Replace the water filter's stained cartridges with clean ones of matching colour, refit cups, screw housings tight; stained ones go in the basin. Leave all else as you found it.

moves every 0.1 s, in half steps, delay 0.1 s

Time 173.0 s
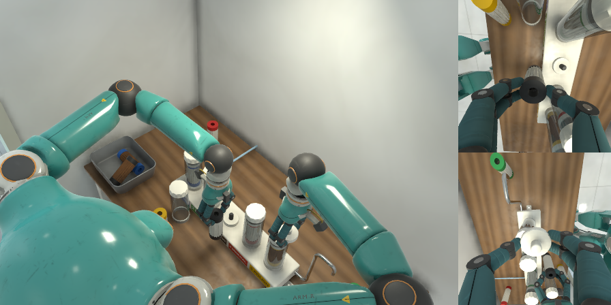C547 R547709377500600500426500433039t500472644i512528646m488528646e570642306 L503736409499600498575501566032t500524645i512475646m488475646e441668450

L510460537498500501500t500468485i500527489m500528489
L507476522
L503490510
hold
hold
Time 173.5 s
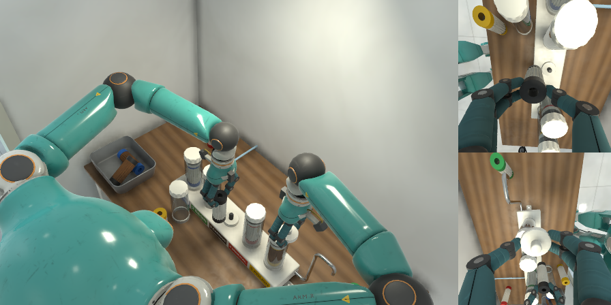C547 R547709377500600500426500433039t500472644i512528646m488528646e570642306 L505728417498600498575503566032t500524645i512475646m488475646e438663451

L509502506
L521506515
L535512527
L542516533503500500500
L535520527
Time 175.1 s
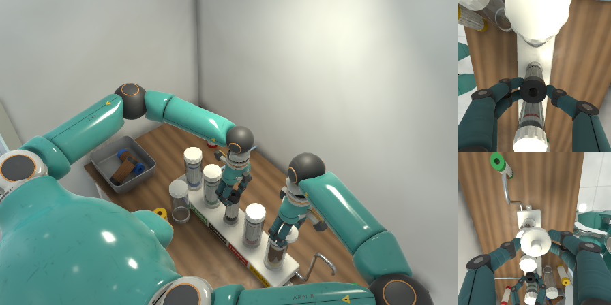C547 R547709377500600500426500433039t500472644i512528646m488528646e570642306 L515737424498600499575502566032t500524645i512475646m488475646e445668447

L500518500
L500516500
L500512500
L500508500
L500506500
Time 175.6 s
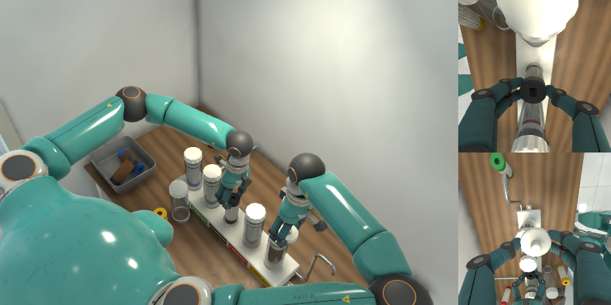C547 R547709377500600500426500433039t500472644i512528646m488528646e570642306 L514741424498600499575502566032t500524645i512475646m488475646e445670447

hold
hold
L500500500
hold
hold
R500498500
L500500500
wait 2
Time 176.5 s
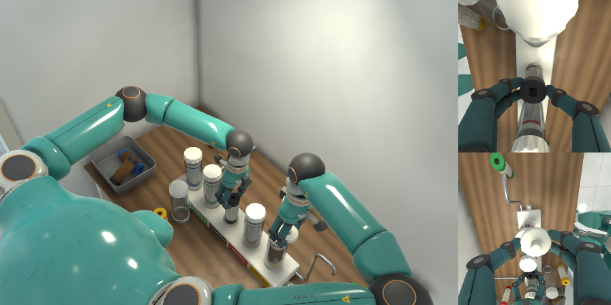C547 R547709377500600500426500433039t500472644i512528646m488528646e570642306 L514741424498600499575502566032t500524645i512475646m488475646e445671447

hold
L500504500t500477491i500520493m500521493
L500506500500498500500t500493498i500506498m500506498
Lt500501500i500499500m500499500
L502504499500498500500t500502500i500498500m500498500
Lt500503500i500497500m500497500
L500500500500498500500t500504500i500496500m500496500
L499486498t500514500i500487500m500487500
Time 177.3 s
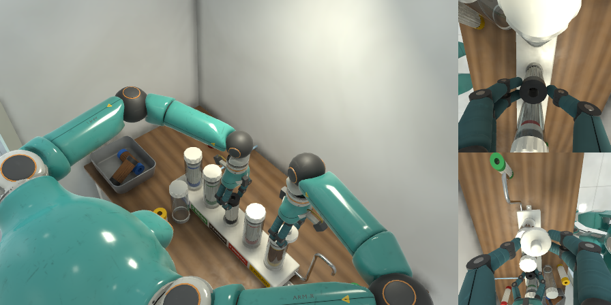C547 R547709377500600500426500433039t500472644i512528646m488528646e570642306 L515742424498600499574502567038t500527645i512472646m488472647e445671447

R498500501 L499472498t500517501i500483500m500484500
R490502507 L498458501i500486500
R481506519 L492452503i500493500
R462512536 L475454506t500503500
R445516553 L456458511m500499500
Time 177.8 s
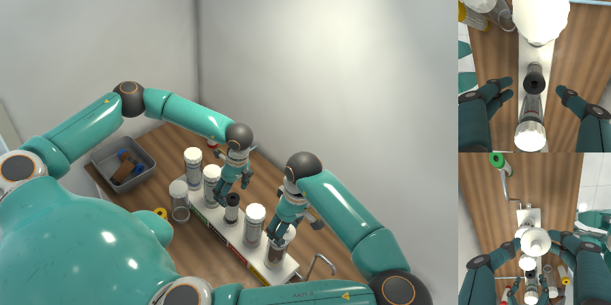C547 R545709379500600500426500433039t500472644i512528646m488528646e570642309 L514733424498600499573502568071t500544646i512456647m488456647e444666448

R433518564 L435458516
R428520568 L418458521500500500500
R426520568e477502599 L409472522502502499500
R426520568e470502597 L407490522
R427520569e465508593 L409500522
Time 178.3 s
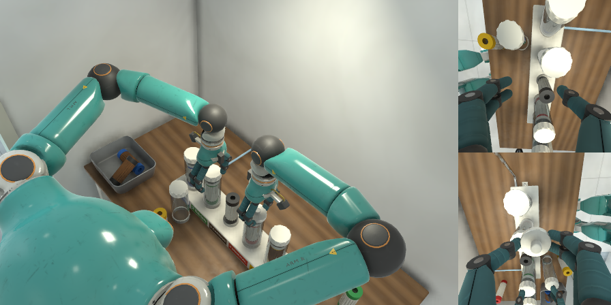C547 R527715396500600500426500433039t500472644i512528646m488528646e567644334 L495722429500600500574500567072t500545646i512456647m488456647e426659456

R428520568e459512590 L418502521498500501500
R434520562e458512581 L438508514
R440518554 L457516509
R458512541501500502500 L470520507
R475506526 L479520505500500500500
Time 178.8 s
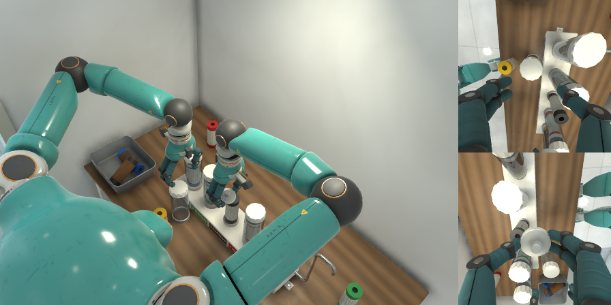C547 R508720413501600500426500433039t500472644i512528646m488528646e556647358 L476724434500600500574500567072t500545646i512456647m488456647e407659461

R488504511 L490512503
hold
Rt500540481i500464484m500463483 L500500500
hold
R502502499
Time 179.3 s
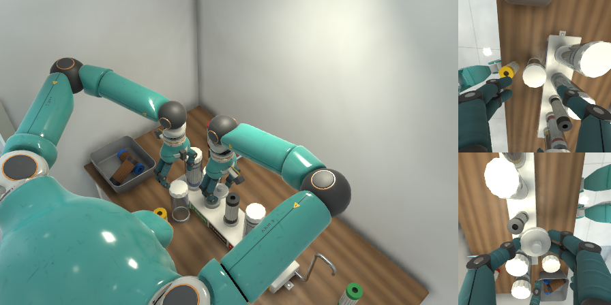C547 R505721417500600500426500433039t500472644i512528646m488528646e553648362 L473727434500600500574500567072t500545646i512456647m488456647e403660461

R508510504504500495500
R517522513510500490500
R529540523517500483500
R537554530522500476500
R528556521519500481500
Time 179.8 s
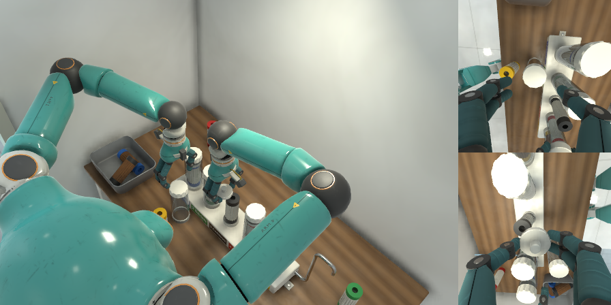C547 R509726420508599507426511434039t500471645i512527645m488528646e553649362 L473727434500600500574500567072t500545646i512456647m488456647e403660461

R516550511513500488500
R506534505507500492500
R501520502
R502508503
R506502505
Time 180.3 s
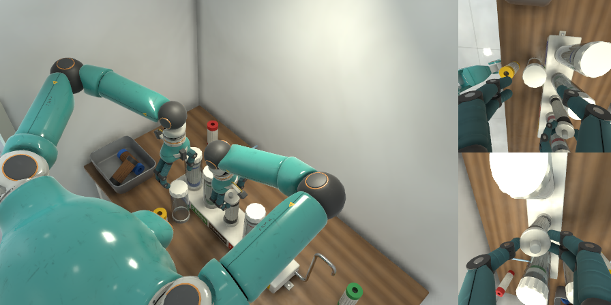C547 R514737423519597517428526435039t500471645i512527645m488528646e552654364 L473727434500600500574500567072t500545646i512456647m488456647e403660461

R508500507500500503500
R508500507495500506500
R506502505490500513500
R505504504485500516500
R504504502485500516500
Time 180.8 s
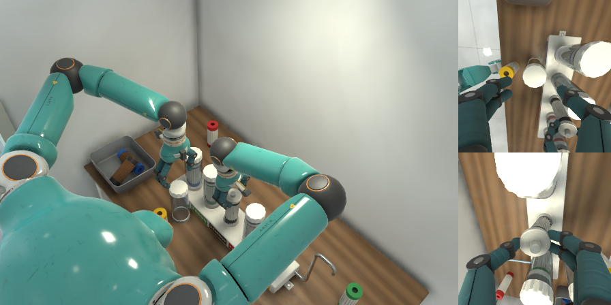C547 R515738425514598514427519434039t500471645i512527645m488528646e553655364 L473727434500600500574500567072t500545646i512456647m488456647e403660461

R502504503486500515500
R501504502486500515500
R500504500488500514500
R499502498493500508500
R498504497
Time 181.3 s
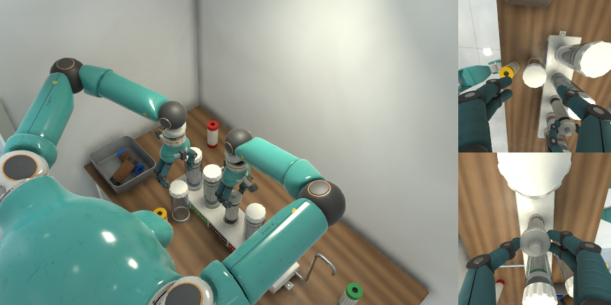C547 R515739425499600500426499433039t500471645i512527645m488528646e554660364 L473727434500600500574500567072t500545646i512456647m488456647e403660461

R499506498
R500508500
hold
hold
R502498499
R502488499
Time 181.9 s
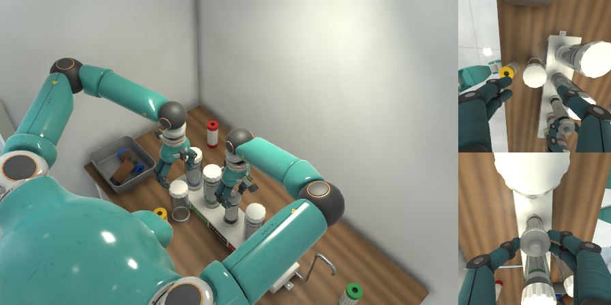C547 R515739425498600499426498433039t500471645i512527645m488527646e554660364 L473727434500600500574500567072t500545646i512456647m488456647e403660461

R500480500e499482498
R500478500
hold
R500496500
hold
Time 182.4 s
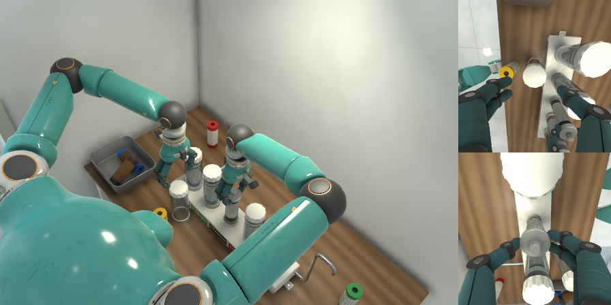C547 R515735424498600499426498433039t500471645i512527645m488527646e554657364 L473727434500600500574500567072t500545646i512456647m488456647e403660461

hold
R500512500
R500524500
R499524498
R500514500t500542480i500466486
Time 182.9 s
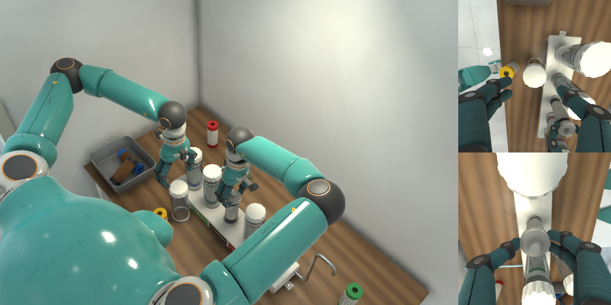C547 R515739424498600499426498433039t500471645i512527645m488527646e554659364 L473727434500600500574500567072t500545646i512456647m488456647e403660461

hold
hold
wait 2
Rt500523493i500482495m500481494
R502504499500498500500t500499500i500499500m500499500
R502502499t500499500i500501500m500501500
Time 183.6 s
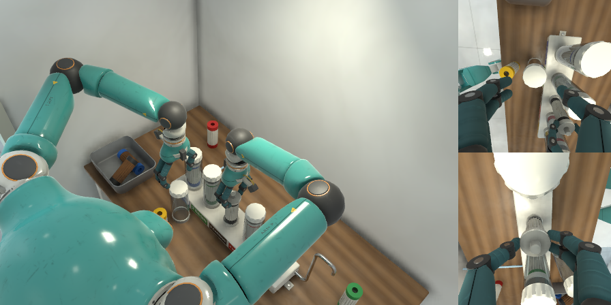C547 R515739424498600499426498433039t500471645i512527645m488528646e553660364 L473727434500600500574500567072t500545646i512456647m488456647e403660461

R501498502t500498500i500502500m500502500
R501488502t500498500i500503500m500503500
R500472500t500495500i500505500m500505500
R496456495t500494500i500506500m500506500 L500500500
R490450490499500498500t500496501i500505501m500504501
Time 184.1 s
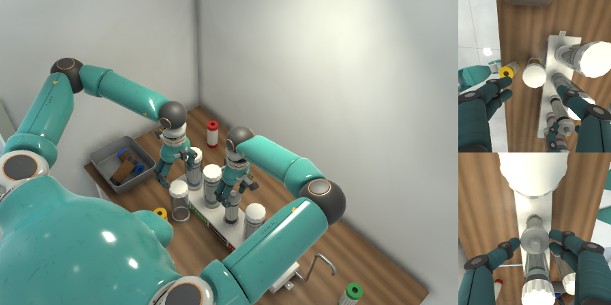C547 R515736425498600499426498433048t500467645i512531646m488532646e554658364 L473727434500600500574500567072t500545646i512456647m488456647e403660461

R473468480500500497500i500503501
R459488468
R464506472
R479514485500502500500
R491520494
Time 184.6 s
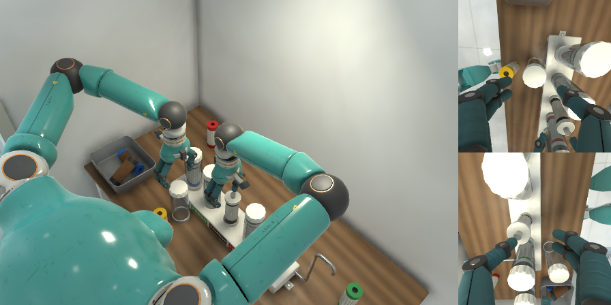C547 R508730419500600500426500433056t500463646i512536647m488536647e553653363 L473727434500600500574500567072t500545646i512456647m488456647e403660461

R498520497
R499520498
R500524497
R500524497
R500526497
